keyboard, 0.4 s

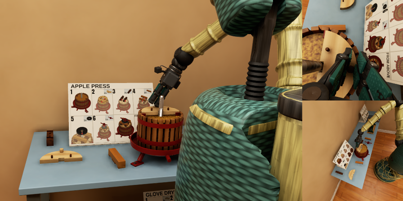R 36 356 1331, -49 87 -4, -8 1 100, 15. Camera 591, 1 26 97, 100 -5 0

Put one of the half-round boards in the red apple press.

> f3 x15
